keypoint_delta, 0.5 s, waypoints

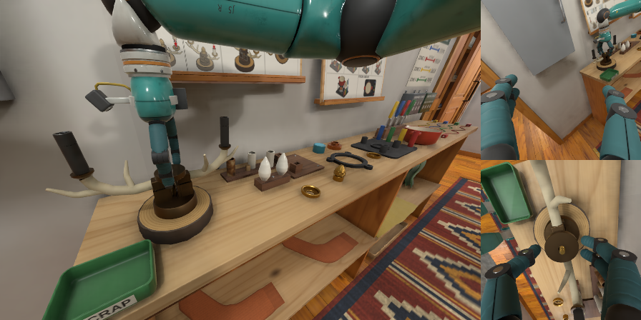R -130 135 259, 0 100 0, -33 0 94, 62, tips 0 -40 146, 12 39 147, -12 39 147. L -416 -85 -256, -6 20 98, 91 41 -3, 126, tips 0 75 145, 12 -74 147, -12 -74 147. Base. Head -29 25. Camera 1070, 0 42 91, 100 0 0

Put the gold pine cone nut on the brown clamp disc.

R534458525484500512508500483t500507499i500493499m500493499 B500500500
